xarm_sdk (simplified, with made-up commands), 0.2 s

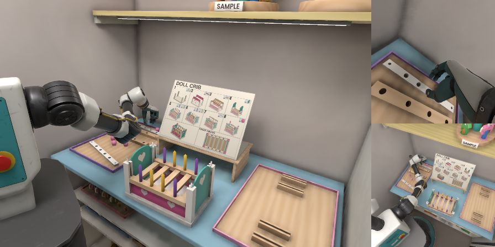R 496 -673 53, 0 0 -100, 36 -93 0, 30, tips 15 24 124, 24 69 125, 6 69 125, -10 40 66, -21 39 60. Base. Camera -642 -106 601, 74 -54 -40, -58 -82 3
arm.set_servo_cartesian([496.0, -672.6, 53.3, -179.9, 0.0, 21.4])
arm.set_gripper_position(268)
arm.move_thumb(15.0, 23.8, 124.4)
arm.move_index(24.1, 69.1, 125.3)
arm.move_middle(5.9, 69.1, 125.1)
arm.move_ring(-9.9, 40.0, 66.1)
arm.move_little(-20.9, 39.1, 59.9)
base.move(0.0, 0.0, 0.0)

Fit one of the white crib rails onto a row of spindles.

arm.set_servo_cartesian([494.6, -665.2, 42.9, -179.8, 0.0, 18.4])
arm.set_gripper_position(272)
arm.move_thumb(14.9, 23.7, 124.4)
arm.move_index(24.0, 69.1, 125.3)
arm.move_middle(5.9, 69.2, 125.1)
arm.move_little(-20.6, 39.1, 60.0)
base.move(-0.1, 0.2, 0.0)
